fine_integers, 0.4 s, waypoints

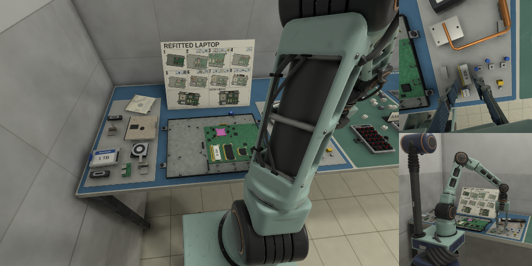R 305 -303 898, 0 0 -100, 11 -99 0, 43. Base. Head -6 52. Camera -5 127 1399, 61 -6 -79, -10 -99 0
30515,-30343,89844,-31342,-1773,13,4307,0,0,0,-1037,9078

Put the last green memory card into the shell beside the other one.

30579,-30243,88153,-31376,-1808,-5,4306,-4,-14,0,-1033,9074
